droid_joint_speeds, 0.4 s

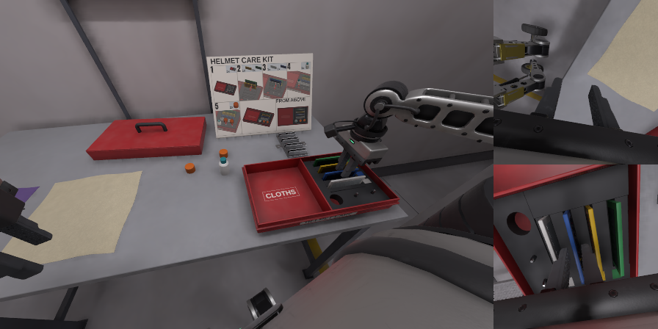R joints 88 106 -93 123 -92 86 -54, 269 -447 61, 0 0 -100, 95 -31 0, 18. L joints 103 58 -89 129 103 -95 -19, 331 198 152, 0 0 -100, 100 0 0, 40. Torso joints 397. Base. Head -28 45. Camera 112 -39 413, 62 -34 -70, -48 -88 0

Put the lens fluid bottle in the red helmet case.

[0.01, -0.50, 0.23, 0.05, 0.08, 0.27, 0.66, 0.81, 0.00, 0.00, 0.00, 0.00, 0.00, 0.00, 0.00, 0.64, 0.000, 0.000, 0.000, 0.000, 0.00, 0.00]
